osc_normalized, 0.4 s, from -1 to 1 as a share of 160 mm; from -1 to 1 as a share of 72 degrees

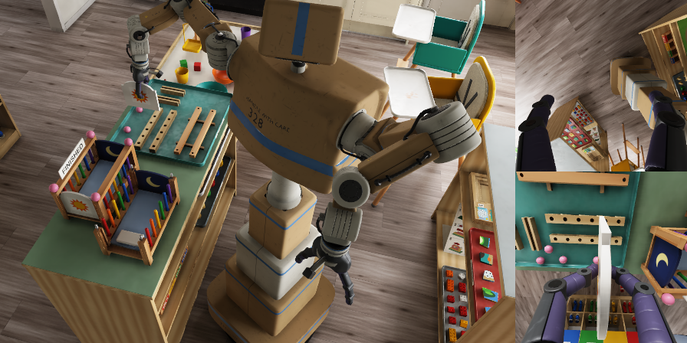R 73 -710 265, 5 -10 -99, 87 49 0, 1, tips 0 -9 145, 0 9 146. L 324 373 503, 0 0 -100, 0 -100 0, 126, tips 0 75 146, 0 -74 147. Base. Camera 800 568 1439, -49 -43 -76, -69 72 4

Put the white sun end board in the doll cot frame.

[0.410, 0.411, 0.096, 0.000, 0.000, 0.000, 1.00, 0.000, 0.000, 0.000, 0.000, 0.000, 0.000, 0.003, -0.002, 0.000, 0.000, 0.000, 0.000, -1.00, 0.000, 0.000, 0.000, 0.000, 0.000, 0.000, 0.000, 0.000, 0.000]
